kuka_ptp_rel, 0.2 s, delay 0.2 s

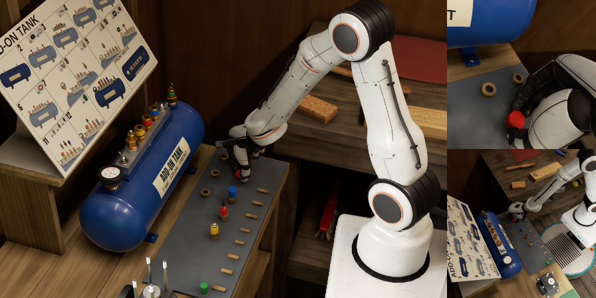R joints 32 20 132 -110 22 126, 468 -315 31, 0 0 -100, 45 -89 0, 26, tips 21 42 176, 34 90 178, 9 89 178, -14 57 90, -30 56 81. Torso joints 490. Base. Camera 187 1088 1263, 18 -76 -63, -97 -24 1

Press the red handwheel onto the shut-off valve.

PTP_REL {A1 -0.15, A2 -2.17, A3 -0.07, A4 6.81, A5 -0.30, A6 -6.89}
GRIP(11.0)
SET_ring({ring_x 0.0, ring_y 0.3, ring_z -1.2})
